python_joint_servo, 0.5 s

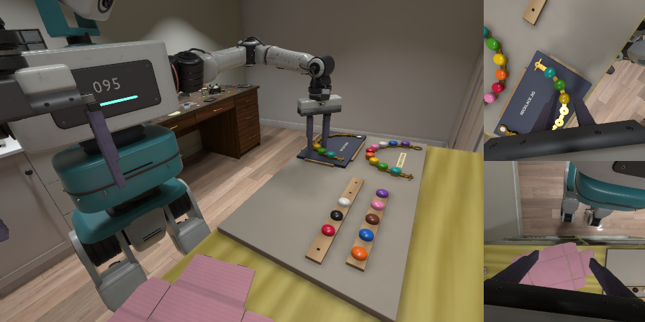R joints 109 41 -76 125 -63 102 -91, 305 -139 1054, 0 0 -100, 0 100 0, 128. L joints 70 104 -79 107 -88 80 -39, 297 551 869, 0 0 -100, -67 -74 0, 38. Torso joints 333. Base. Camera 665 -126 1221, -67 58 -47, 69 71 -10
right.servo_j([1.895, 0.716, -1.329, 2.188, -1.099, 1.783, -1.587])
right.gripper.move(0.128)
left.servo_j([1.215, 1.811, -1.383, 1.863, -1.538, 1.394, -0.679])
left.gripper.move(0.038)
torso.move(0.333)
base.move(0.000, 0.000, 0.000)

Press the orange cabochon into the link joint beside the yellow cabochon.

right.servo_j([1.894, 0.716, -1.330, 2.189, -1.101, 1.783, -1.587])
left.servo_j([1.236, 1.821, -1.314, 1.868, -1.515, 1.479, -0.680])
